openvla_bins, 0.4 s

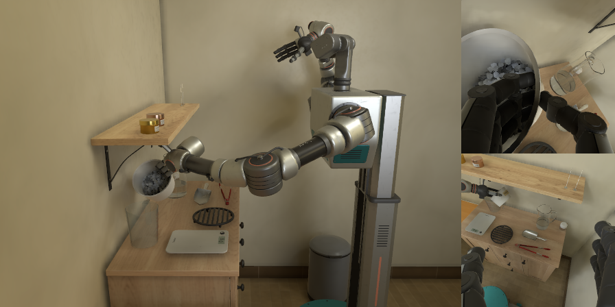R 262 -460 1757, -81 58 -5, -32 -37 87, 126, tips 0 -75 145, 23 74 147, 0 74 147, -23 74 147. L -258 51 1457, -52 28 81, 54 -63 56, 0, tips 0 7 141, 23 -11 146, 0 -7 145, -23 -8 145. Base. Camera 677, -1 -97 -26

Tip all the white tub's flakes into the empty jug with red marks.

128 128 128 128 128 128 255 128 128 128 128 128 128 128 128 128 128 128 128 124 123 113 148 129 123 0 128 128 128 128 128 128 128 128 128 128 128 128 128 128 128
